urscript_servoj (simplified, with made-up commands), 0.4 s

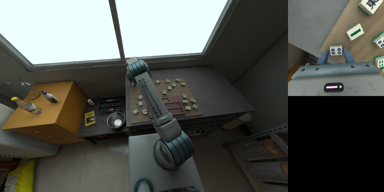R joints -23 63 -15 63 16 57 56, 698 177 37, 0 0 -100, -76 -65 0, 49. Torso joints 531. Base. Camera -2 142 734, 61 -7 -79, -11 -99 0
servoj([-0.3981, 1.0911, -0.2580, 1.0963, 0.2794, 0.9890, 0.9843])
rq_move(142)
set_torso([0.531])
set_base([0.000, 0.000, 0.0000])

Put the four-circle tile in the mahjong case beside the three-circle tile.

servoj([-0.3978, 1.0984, -0.2569, 1.0933, 0.2797, 0.9864, 0.9839])
rq_move(188)
set_base([0.000, 0.000, -0.0001])
